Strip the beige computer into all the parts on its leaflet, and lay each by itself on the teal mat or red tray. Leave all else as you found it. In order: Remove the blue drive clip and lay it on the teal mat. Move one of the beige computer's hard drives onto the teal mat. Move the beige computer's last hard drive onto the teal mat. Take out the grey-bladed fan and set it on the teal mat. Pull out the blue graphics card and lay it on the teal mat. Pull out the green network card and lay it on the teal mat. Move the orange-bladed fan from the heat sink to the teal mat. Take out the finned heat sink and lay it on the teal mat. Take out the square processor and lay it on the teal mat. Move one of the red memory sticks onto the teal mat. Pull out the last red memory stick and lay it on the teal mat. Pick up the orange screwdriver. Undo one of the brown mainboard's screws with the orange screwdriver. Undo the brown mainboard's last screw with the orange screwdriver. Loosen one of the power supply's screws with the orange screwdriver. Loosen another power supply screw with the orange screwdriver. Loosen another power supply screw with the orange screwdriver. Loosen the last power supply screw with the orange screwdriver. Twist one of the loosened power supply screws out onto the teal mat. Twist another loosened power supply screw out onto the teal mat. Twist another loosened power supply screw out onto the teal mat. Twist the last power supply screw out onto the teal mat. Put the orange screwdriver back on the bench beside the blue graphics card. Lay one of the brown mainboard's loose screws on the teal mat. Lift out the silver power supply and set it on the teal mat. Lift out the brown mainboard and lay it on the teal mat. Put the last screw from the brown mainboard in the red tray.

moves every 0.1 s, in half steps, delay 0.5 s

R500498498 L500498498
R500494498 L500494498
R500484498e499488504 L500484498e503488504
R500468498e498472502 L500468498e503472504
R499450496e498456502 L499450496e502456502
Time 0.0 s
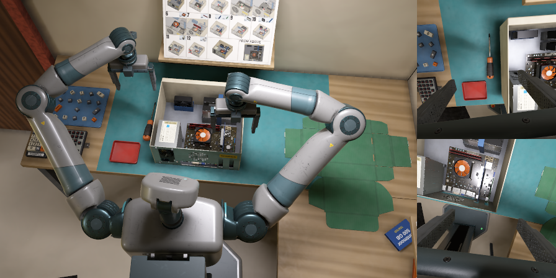C564 R523812415500600500600500498128e603760392 L431820466500600500600500498128e363767416

R499436496e498446502 L499436496e504446501
R499432496e496442503 L499432496e504442501
R500436498e498442502 L500434498e505442503
R500438498e498444502 L500438498e505444503
R500444498e499446504 L500442498e503446504
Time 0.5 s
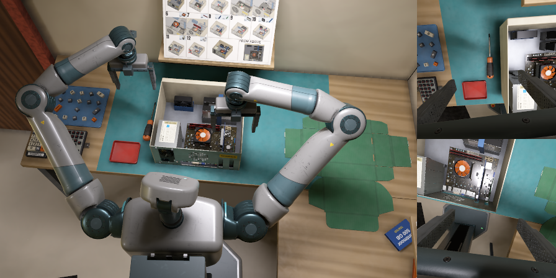C564 R523810415500600500600500498128e603759392 L431818466500600500600500498128e364766416

R500442498e499446504 L500442498e503446504
R499440496e499444504 L499440496e503444504
R499440496e499444504 L499440496e503444504
R499440496e499444504 L499440496e503444504
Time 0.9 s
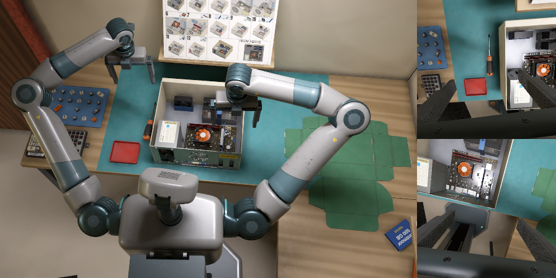C564 R523801415500600500600500498128e603750392 L431809466500600500600500498128e364757416

R500442498e499444504 L500442498e503444504
R500450498e501446504 L500450498e501448504
R500462498e501458504 L500462498e501458504
hold
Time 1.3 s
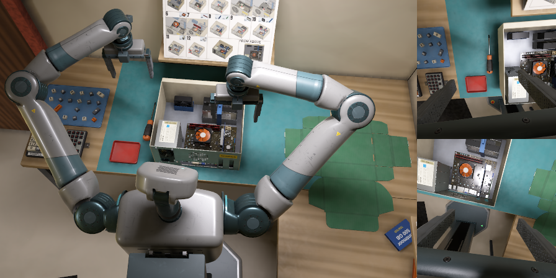C564 R523792415500600500600500498128e603741392 L431799466500600500600500498128e364748416

hold
R500496498
hold
hold
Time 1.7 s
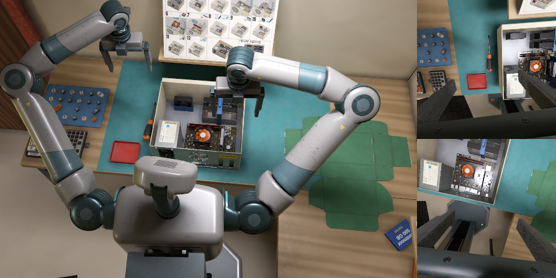C564 R523782415500600500600500498128e603731392 L431790466500600500600500498128e364738416

hold
B499500497
B496501486
B492502473
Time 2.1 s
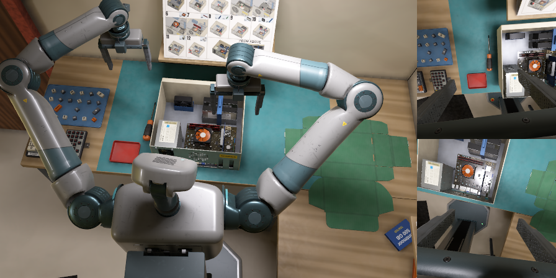C564 R523780415500600500600500498128e603728392 L431788466500600500600500498128e363735416

B490502468
B493501478
hold
hold
hold
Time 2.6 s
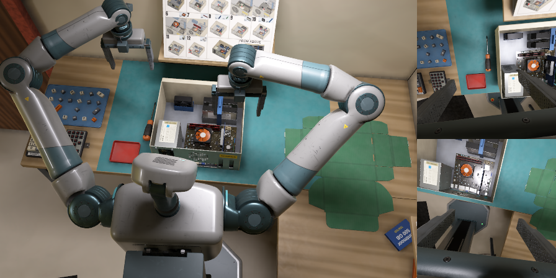C564 R525780413500600500600500495128e604728390 L434788467500600500600500495128e365735417

hold
hold
hold
L500496494
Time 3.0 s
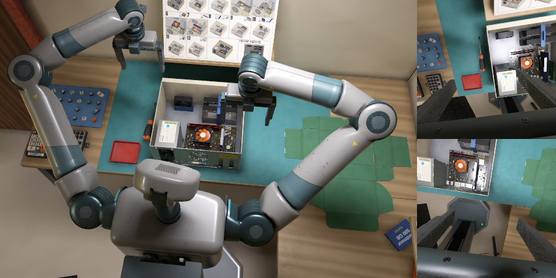C564 R530780406499600500599501490128e608728378 L443787465500600500600500490128e371735421

hold
hold
E502498
E514486
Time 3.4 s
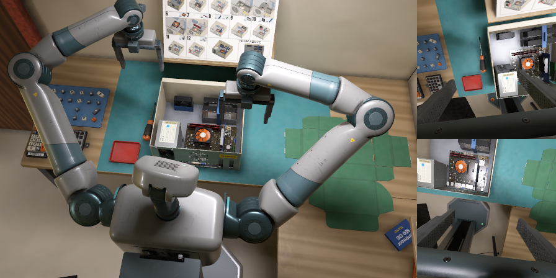C564 R530780408500600500599500490128e608728379 L442788466500600500600500490128e371735421

E531469
E540459
E533467
hold
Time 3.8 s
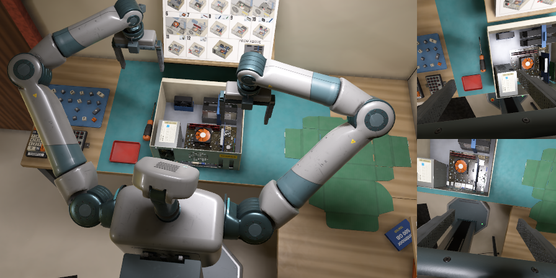C564 R530780407500600500599500490128e608728379 L442788466500600500600500490128e371735421

hold
hold
hold
hold
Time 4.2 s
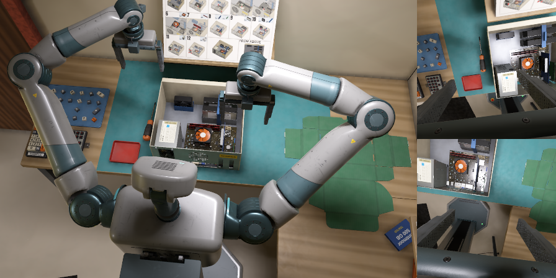C564 R530780407500600500599500490128e608728379 L442788466500600500600500490128e371735421

hold
R494520519500500500460
R486542544500500500460
R481566570500500500460
R476580585e474538563
R473588593502500500460e470542567
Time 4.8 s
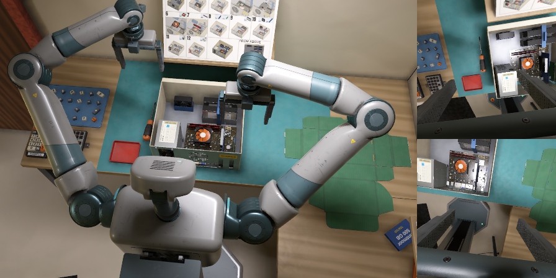C564 R530780407500600500599500490128e608728379 L442788466500600500600500490128e371735421

R473590595502500500460e466544568
R473592597502500500460e464548568 L499496494
R473592597502500500482e462550568
R473594597e460554566
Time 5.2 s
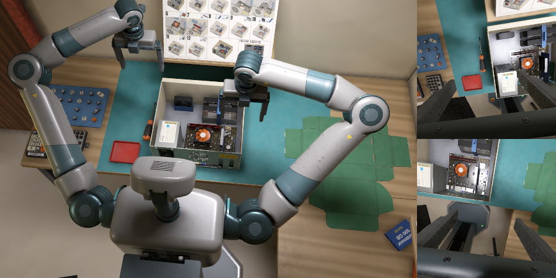C564 R528787414500600499599500490101e607731383 L442788466500600500600500490128e371735421

R471592597e458554564
R473594597e456556563
R473592599e454558561
R473594597e449558559
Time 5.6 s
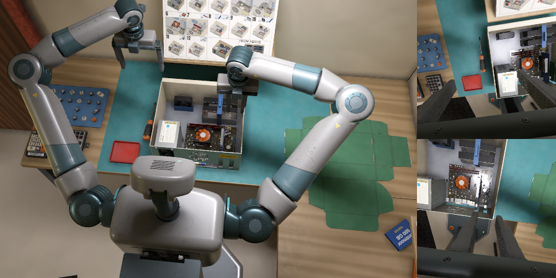C564 R524801430500600499599500490030e602737393 L442788466500600500600500490128e371735421

R473592599
R473592599
R473590597
R476582589
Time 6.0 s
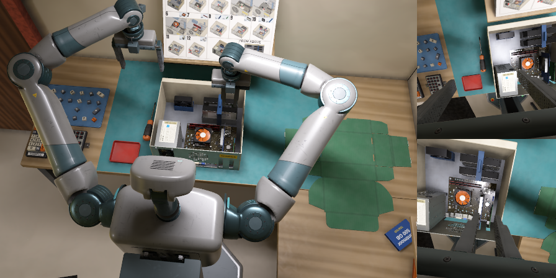C564 R520816445500600499599500490030e595745404 L442788466500600500600500490128e371735421

R481570574
R487546550
R492524525
hold
